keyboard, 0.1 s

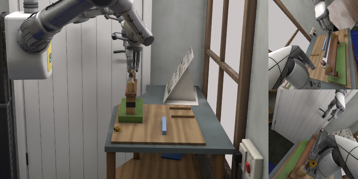R -10 354 1759, -1 100 0, 2 0 100, 19, tips 16 33 133, 25 67 136, 6 69 135, -11 63 131. L -22 303 2070, 0 100 0, -63 0 78, 20, tips 14 -26 134, 16 -76 135, 7 -47 80, -11 -43 71. Camera 609, 0 25 97, 100 -1 0

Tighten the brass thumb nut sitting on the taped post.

R> x1 thumb 0 -7 2 index 1 5 2 middle 0 3 1
